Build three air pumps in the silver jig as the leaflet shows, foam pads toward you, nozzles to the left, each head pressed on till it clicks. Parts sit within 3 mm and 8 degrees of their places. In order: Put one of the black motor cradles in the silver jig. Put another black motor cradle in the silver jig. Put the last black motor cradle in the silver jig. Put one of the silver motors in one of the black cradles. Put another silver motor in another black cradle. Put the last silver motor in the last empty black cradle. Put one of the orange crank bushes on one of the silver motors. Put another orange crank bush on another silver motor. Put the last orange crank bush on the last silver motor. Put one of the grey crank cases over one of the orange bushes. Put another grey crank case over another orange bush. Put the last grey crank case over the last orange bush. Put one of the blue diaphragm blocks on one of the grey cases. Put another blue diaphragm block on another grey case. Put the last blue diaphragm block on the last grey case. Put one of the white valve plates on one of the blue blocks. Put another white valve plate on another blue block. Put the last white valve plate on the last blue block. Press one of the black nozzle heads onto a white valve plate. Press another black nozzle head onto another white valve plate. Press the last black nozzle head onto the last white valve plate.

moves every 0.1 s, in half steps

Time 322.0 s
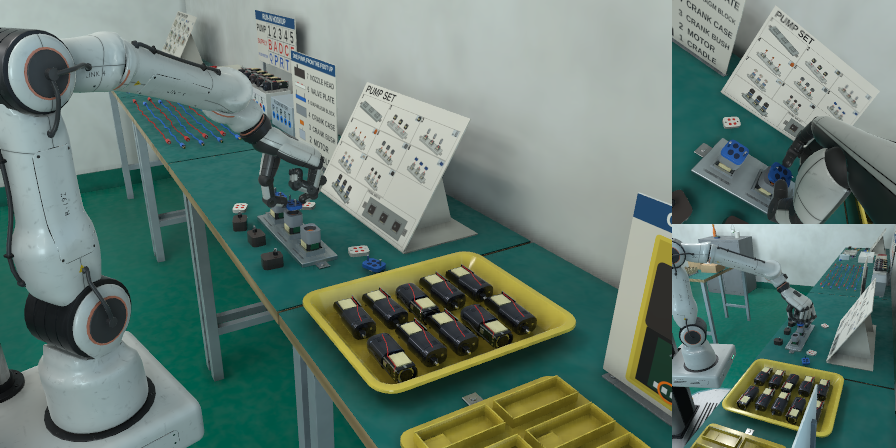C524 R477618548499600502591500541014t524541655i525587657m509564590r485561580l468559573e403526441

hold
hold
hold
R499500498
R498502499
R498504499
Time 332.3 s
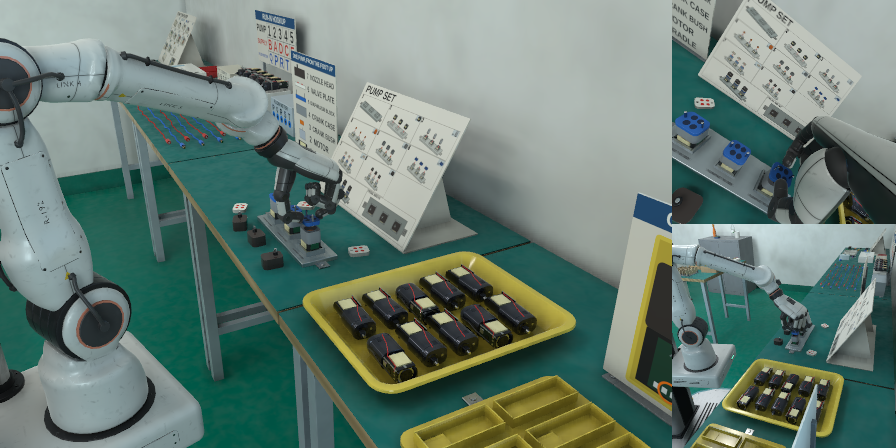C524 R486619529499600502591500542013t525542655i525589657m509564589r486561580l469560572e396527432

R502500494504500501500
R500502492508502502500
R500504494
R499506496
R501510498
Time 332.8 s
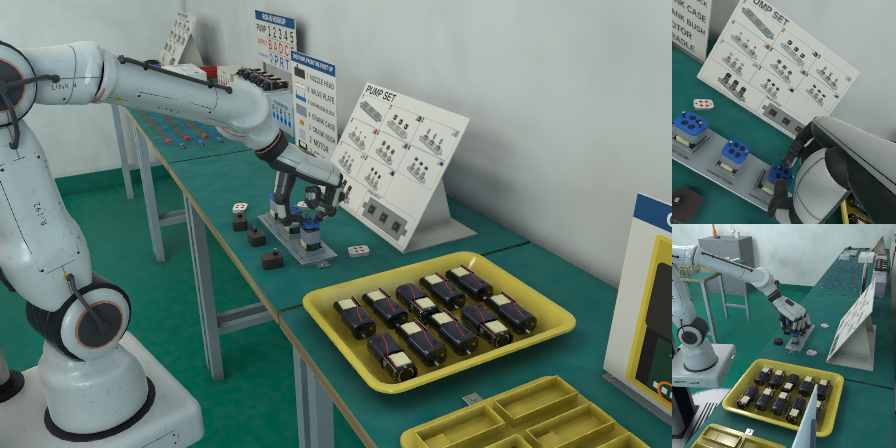C524 R486620528498600505591500542013t525542655i525589657m509564589r486561580l469560572e395527431

R501510498
R501506498
R500502500
hold
hold
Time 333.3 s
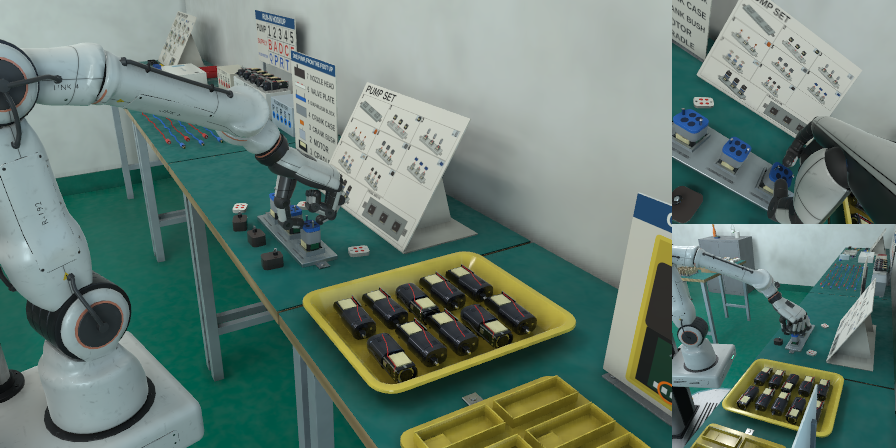C524 R486622528498600505591500541013t525542655i525589657m509564589r486561580l469560572e396527432

Rt501511495i502490495
Rt500505498i500496498
Rt500499500i500501500
hold
Rt500497500i500502500
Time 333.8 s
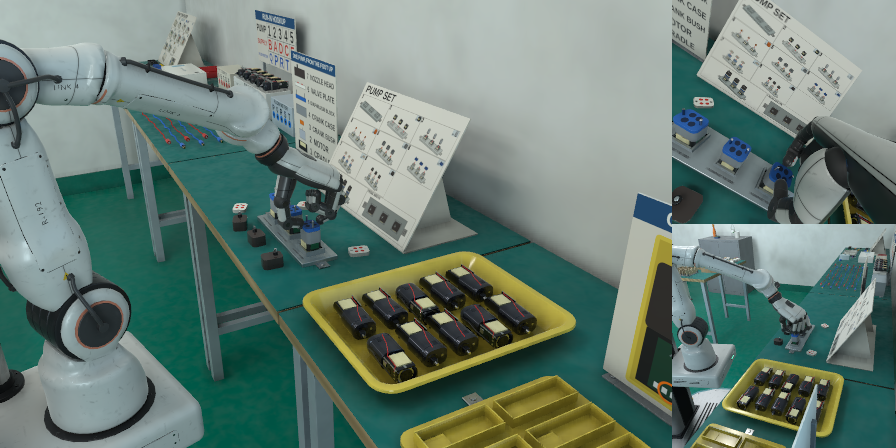C524 R486622528498600505591499542014t525541655i525589657m509564589r486561580l469560572e396527432

Rt500497500i500503500
Rt499494500i499507500m500499505r500499502l500499502
Rt499497500m500498510r500499505l501497507
Ri499503499m500497511r500498505l501498505
Rt500501500m500500508r500497509l501498507
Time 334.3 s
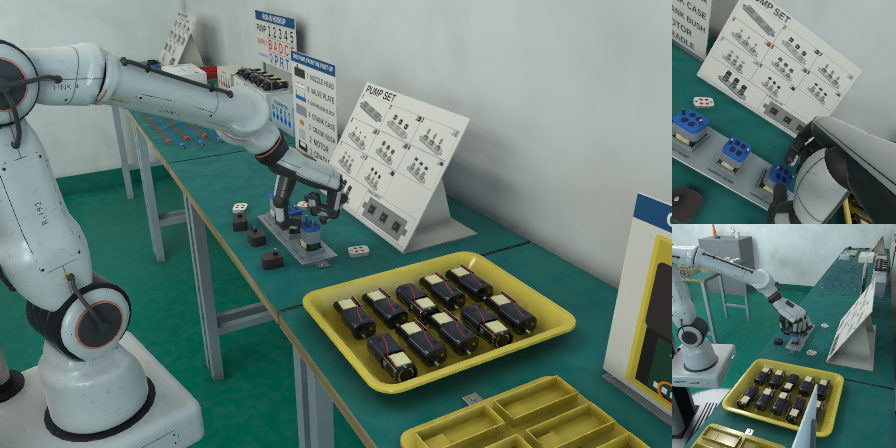C524 R486622528498600505591499542021t524537655i524596657m509561600r486559585l469557578e396527432

Rm500500506r500498507l501499506
Rr500499507l501499505
Rr500500503
Rm500500501r500500502l501500501
hold
R501498498
R501480498
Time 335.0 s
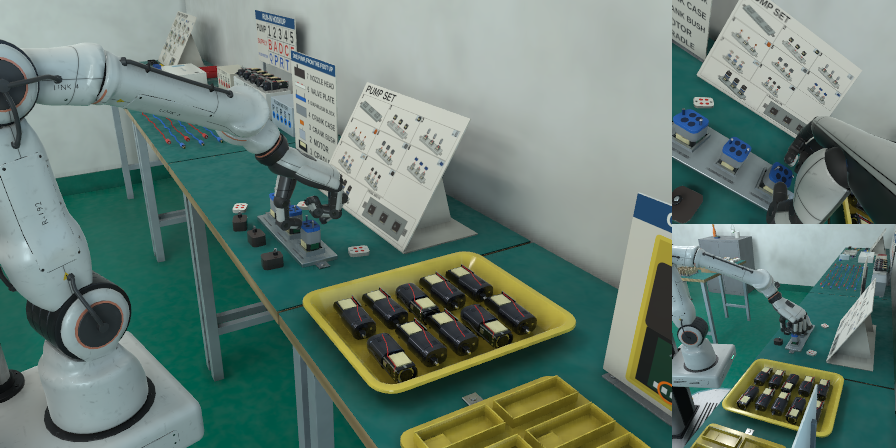C524 R486622528498600505591499542020t524537655i524596656m509561605r486557594l470556584e395527432

R499458502t500499500i500501500
R500450521500492500500
R500458544500482500500
R501476569498474499500
R498492585498468499500
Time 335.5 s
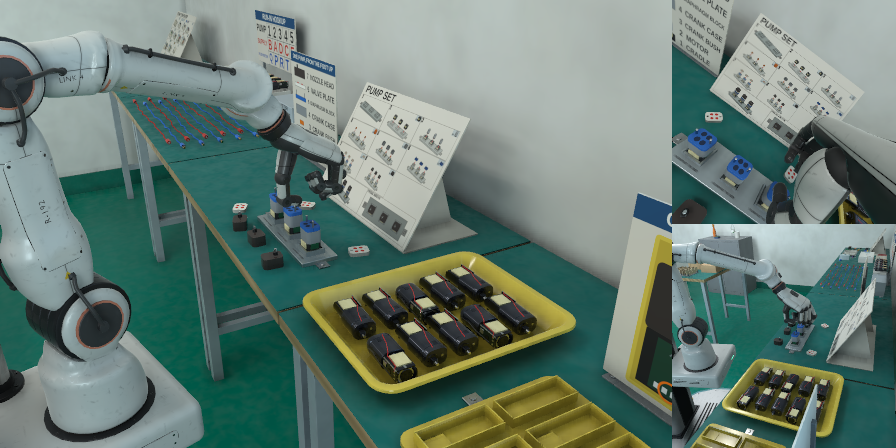C524 R486612535499600505587499549022t524537655i524597656m509562605r486557594l470556584e398526434

R499504596498464499500
R499506598500462500500
R499510598501462498500
R500512594502462499500
R498518593502464499500
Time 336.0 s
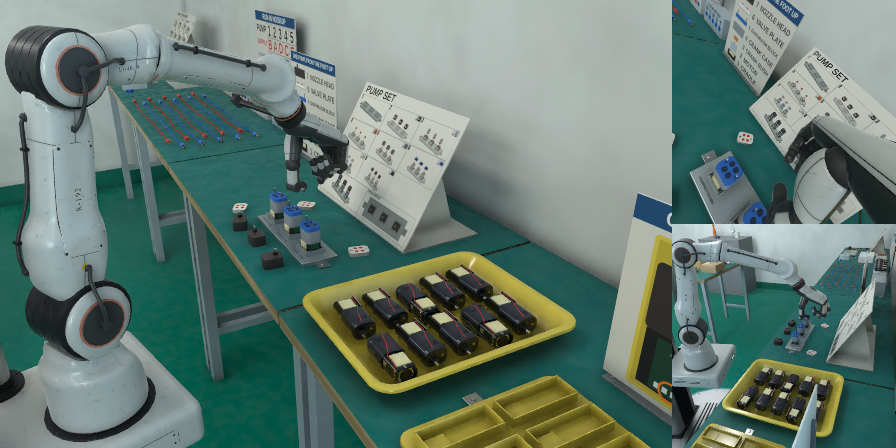C524 R485613564499600500562501579022t524536655i524597656m509562605r486557594l470556584e412527452

R496524593502464499500
R493532590504464499500
R492536585504464499500
R493532573504468499500
R494524557504476499500
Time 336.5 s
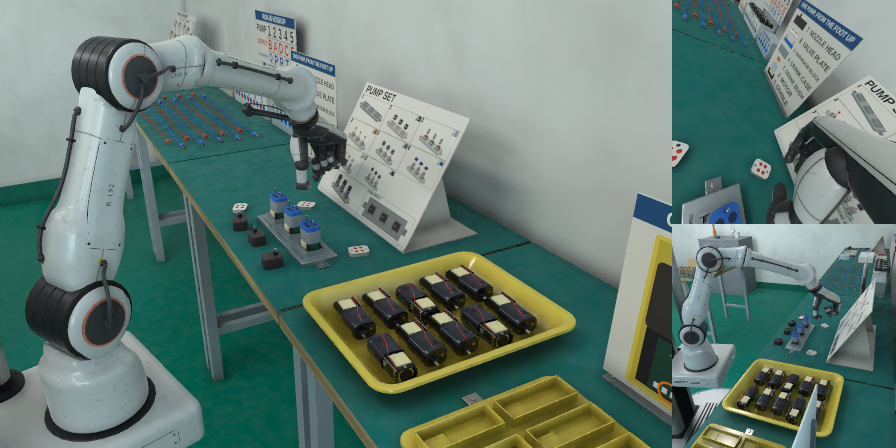C524 R484622588500600498532502595022t524536655i524597656m509562605r486557594l470556584e423534471

R495518530504488499500
R498518508504496501500
R501512498
R501508496
hold
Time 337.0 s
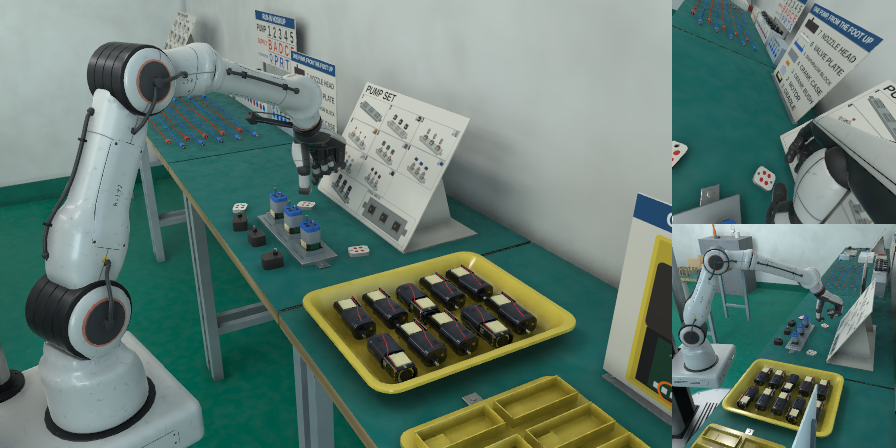C524 R483626592500600500526500597022t524536655i524597656m509562605r486557594l470556584e425536475

hold
R501498498
hold
R499500498
R490508499
R481522501
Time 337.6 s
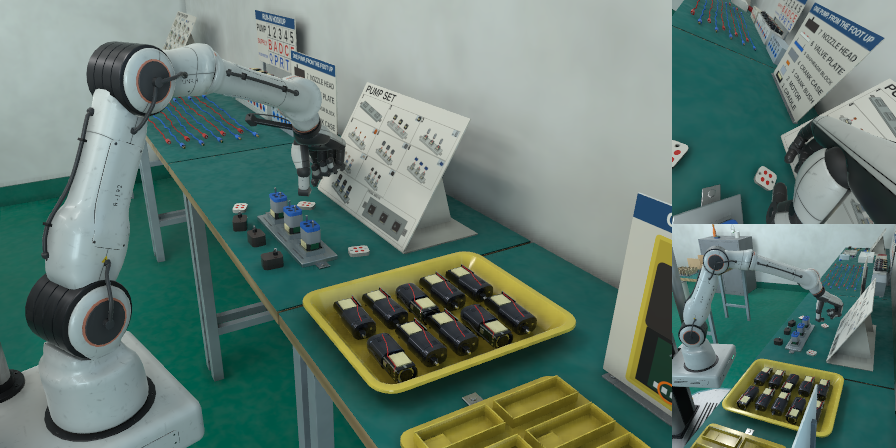C524 R482627592500600500526500596022t524536655i524597656m509562605r486557594l470556584e425536475

R481536501
R488546499
R497542497
R501528498
R501510498
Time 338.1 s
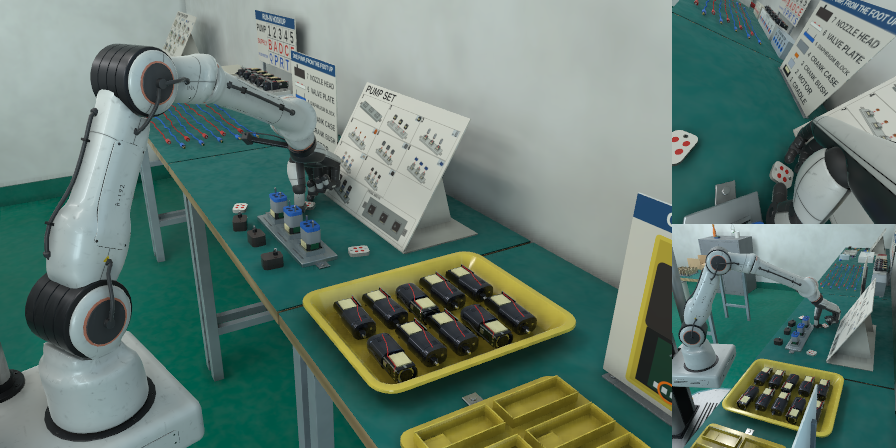C524 R480638592500600500526500597022t524536655i524597656m509562605r486557594l470556584e426537477

R499502498
hold
Rt500502500i500499501
Rt500506500i500496501
hold
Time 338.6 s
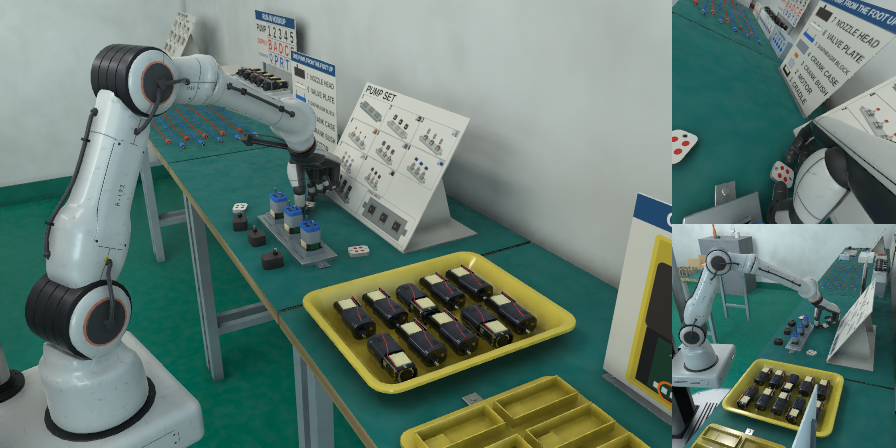C524 R480638593500600500526500596017t524540655i524595656m509562605r486557594l470556584e426537477

Ri500495500
Ri500495500
Ri500495500
Rt500498499i500499500
Rt501504497i501495497m500500497r500500497l500500498
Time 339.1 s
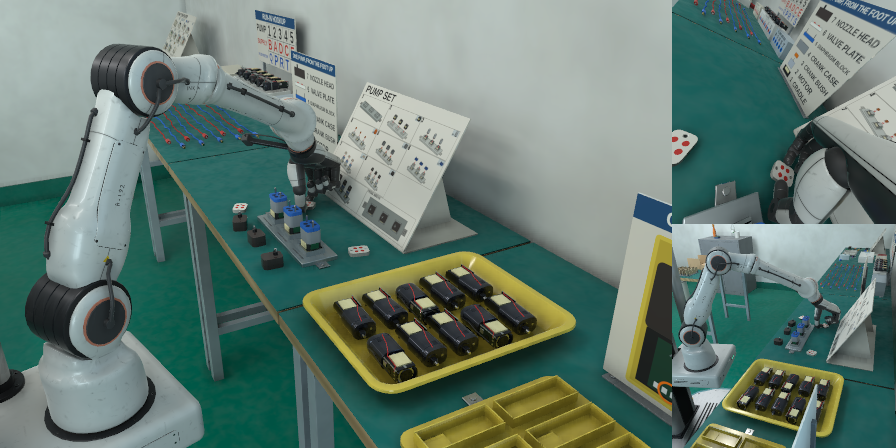C524 R480638593500600500526500596014t524541655i524591656m509561605r486557594l470556584e426537477

Rt501510495i502490495m500499495r500500496l500500496
Rt501512496i502489496r500500496l501500496
Rt501512496i502488496m500500495r500500496l501501496
Rm500500495r500500496l501501496
Rt501513496m500500496r500501496
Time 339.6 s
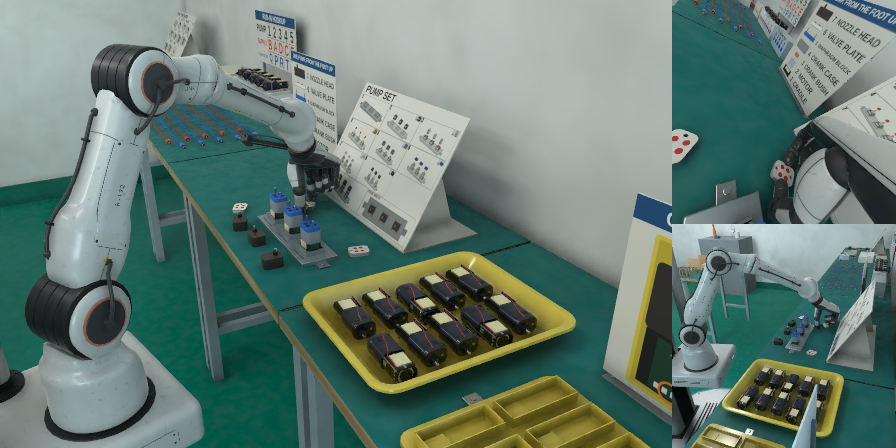C524 R480638593500600500526500596012t524542654i525590656m509561597r486557586l470557578e426537477

Rm500500496r500501496l500501497
Rm500500496r500501496l500501497
R501498498m500500496r499501496l500501497
R501484496m500501497l500501497
R501462496500504500500m500502498r499502498l500501498
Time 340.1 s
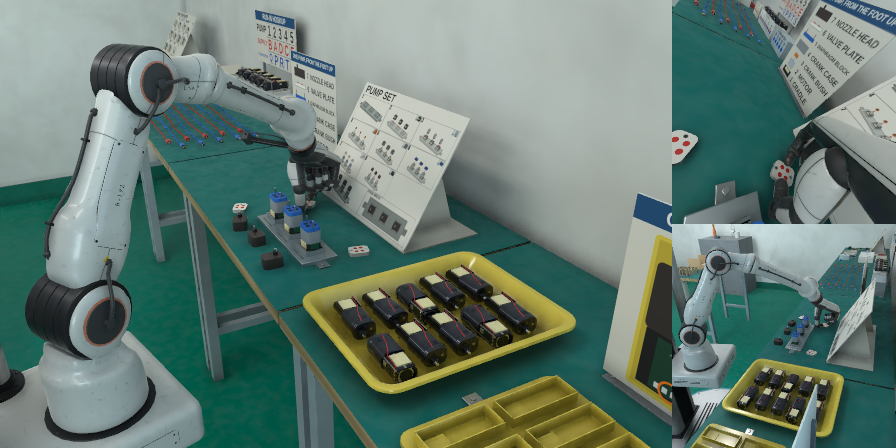C524 R480636592500600500527500596012t524543655i525590656m509562591r486558581l469558573e426537477

R501436490500512500500
R501420484500522500500m500502498r500502499l500501499
R498424477498530501500
R495438474498534501500
R490454470498536501500
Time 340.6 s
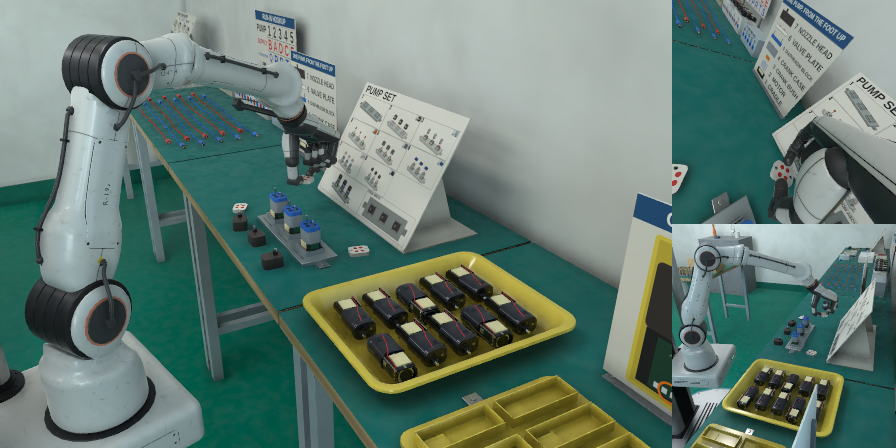C524 R480618587498600500550501587013t524543655i525590656m509564589r486561580l469560572e420532469

R483464466496534499500
R475472464496534499500
R471478462499534498500
R470484460499536498500
R470488460498536499500
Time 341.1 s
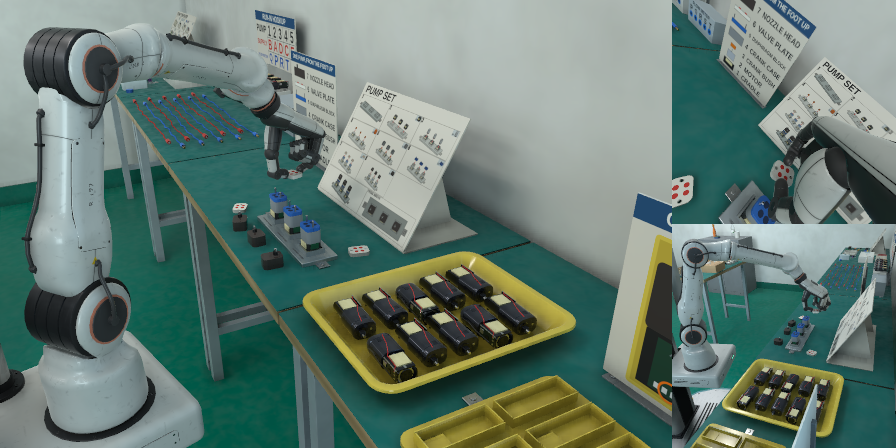C524 R473612577499600501576500565013t524543655i525590656m509564589r486561580l469560572e412528459

R469494462498534499500
R468498459496534499500
R473500465496528499500
R479502473498522499500
R488510484498512499500
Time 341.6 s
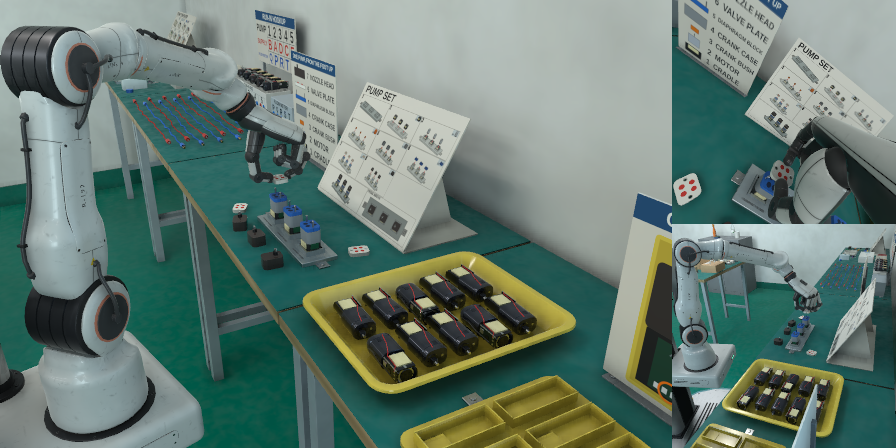C524 R466612569500600501590500543013t524543655i525590656m509564589r486561580l469560572e408527453

R495516494
R499514498
R499510498
hold
hold
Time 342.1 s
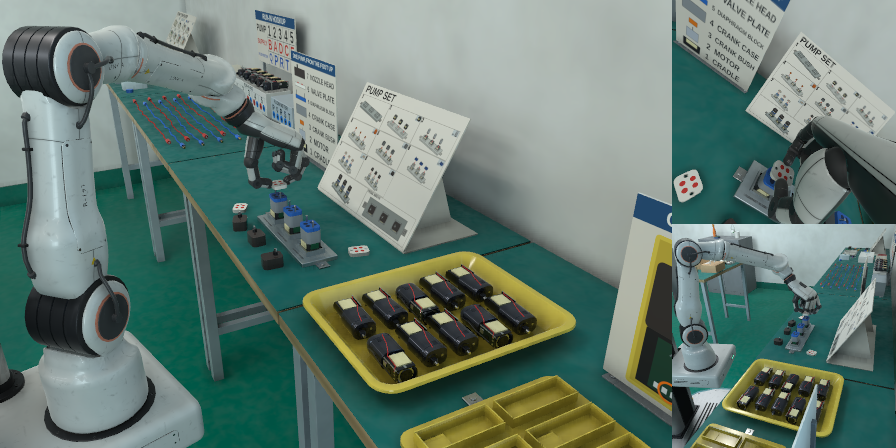C524 R466615569500600500591500542013t524543655i525590656m509564589r486561580l469560572e408527454

hold
hold
hold
R501500496
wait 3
R499500496
R500502494
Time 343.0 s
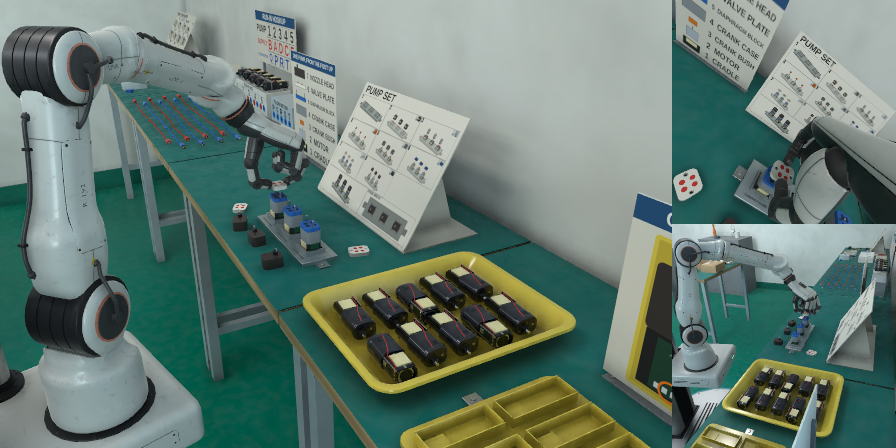C524 R466616568500600500591500542013t524543655i525590656m509564589r486561580l469560572e408527454

R499504496
R501506498
R501510498
R501510498
R501506498
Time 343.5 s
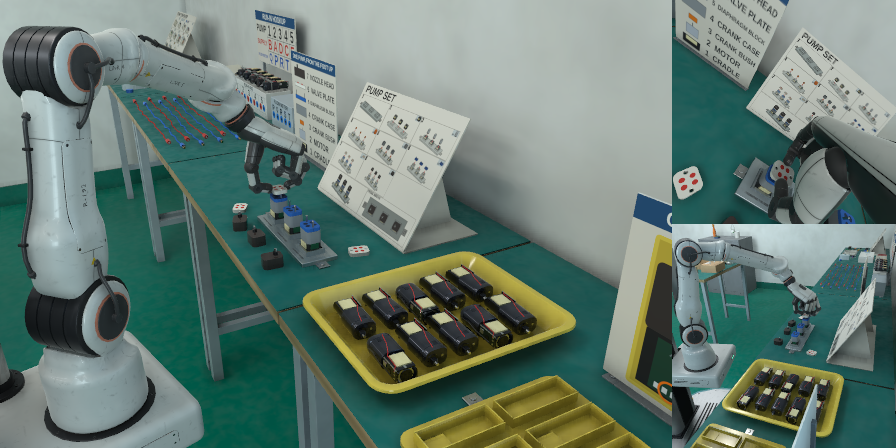C524 R466618568500600500591500542013t524543655i525590656m509564589r486561580l469560572e408527454

hold
hold
hold
R499508498
R499516498
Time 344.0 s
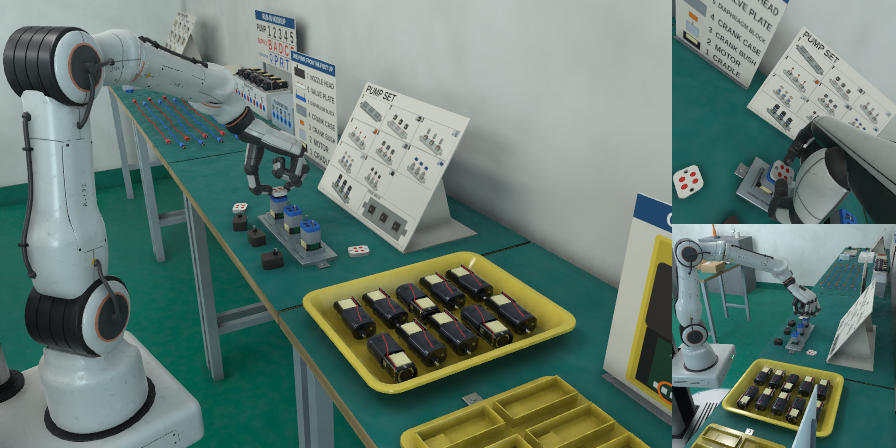C524 R466620568500600500591500542013t524543655i525590656m509564589r486561580l469560572e408527454

R501512498
hold
hold
Rt501509496i501491496
Rt500503499i500497499
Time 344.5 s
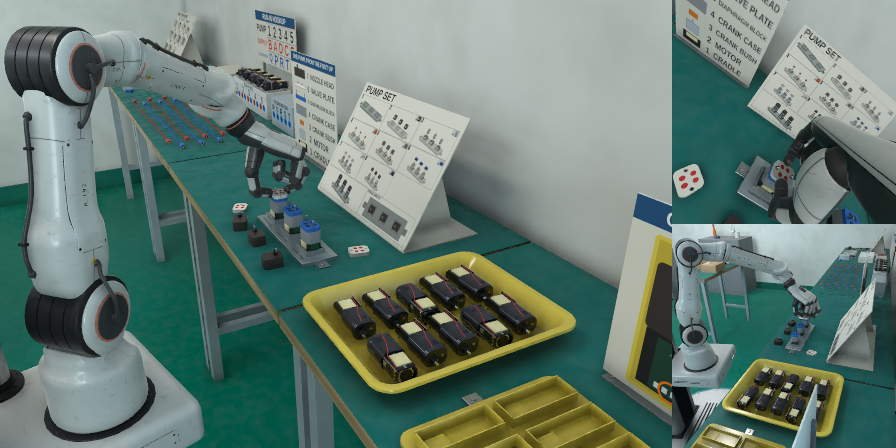C524 R466621568500600500591500542013t524543654i525590656m509564589r486561580l469560572e408527455

Rt500499500i500501500
hold
Rt500498500i500502500
Rt500497500i500502500
Rt500496500i500504500
Ri500503500
Rm500498507r500499502l501498505
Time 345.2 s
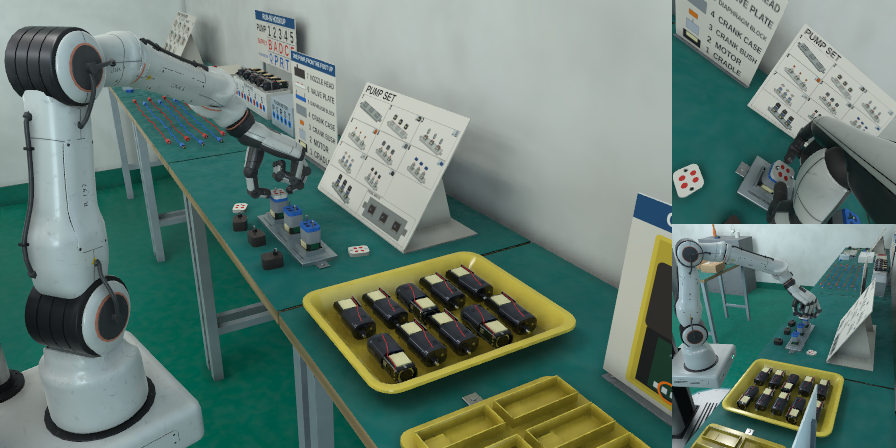C524 R466621568500600500591500542021t524538654i525595656m509564589r486561580l469560572e408527455

Rm500497510r500497509l500498504
Rm500499512r500499507l501497508
Rm500500509r500499504l500499505
Rr500500503l500500504
Rm500500503l501500502
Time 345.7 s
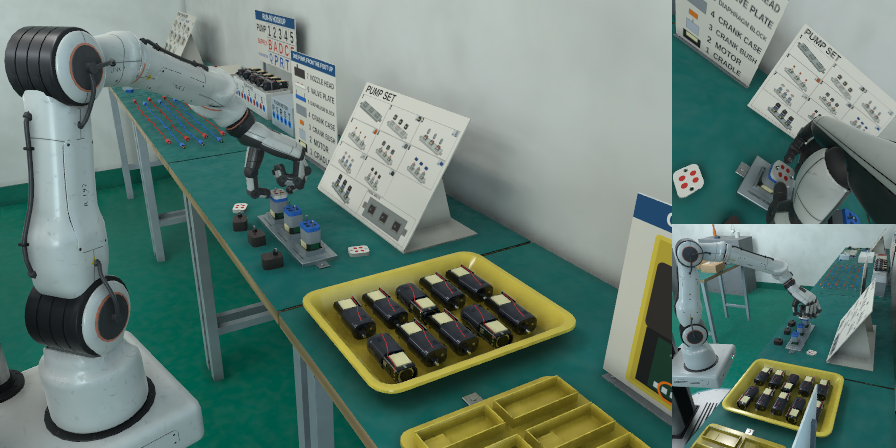C524 R466621568500600500591500542020t524537654i525595656m509562604r486558589l469557581e408527455

Ri499500500r500500503l501500502
R501496498r500500503l501500502
R499480498r500500503l500500502
R496464501500502500500t500499500i500502500r500499502
R485460510500508500500r500499502l501499501
